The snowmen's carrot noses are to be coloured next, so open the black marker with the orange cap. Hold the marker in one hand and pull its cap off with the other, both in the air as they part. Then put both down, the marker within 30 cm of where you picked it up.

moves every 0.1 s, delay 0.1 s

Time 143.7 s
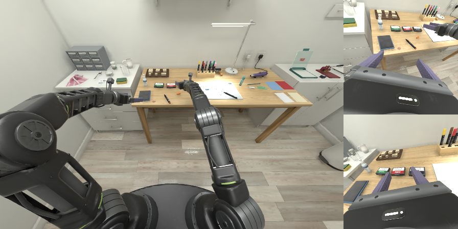C547 R519632470474536590596500528066e537587327 L441618400533560573591500459110e435540275

R500523499e501523501 L500522499e501521503
R500525498e501523501 L501524499e501522504
R501522498e500522501 L501523499e501521503
R501518499e500521500 L500519499e501520501
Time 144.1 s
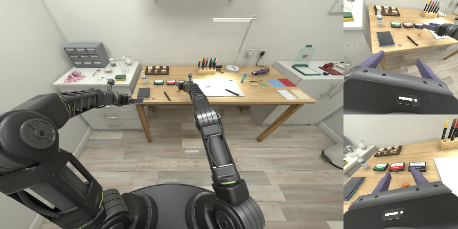C547 R519634470474536590596500528066e537589327 L441619400533560573591500458110e435541275

R500518499e500521501 L500518498e501520501
R501518498e500521500 L501517498e501520501
R501517498e500520500 L501516499e501520500
R500511499e499518500 L500511499e501519499
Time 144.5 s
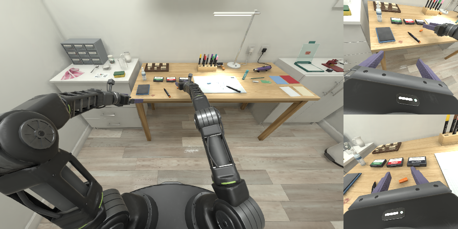C547 R519634470474536590596500528066e537587327 L441619400533560573591500458110e435540275

L500504499e501510500
Le501502501
hold
hold
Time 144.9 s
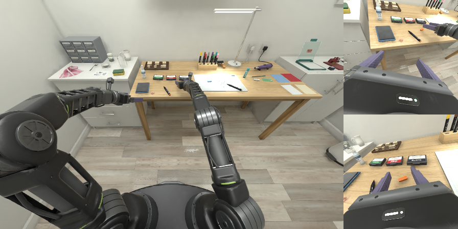C547 R519632471474536590596500528066e537588327 L441617400533560573591500458110e435541275

hold
R499507504
R497515509
R497520511
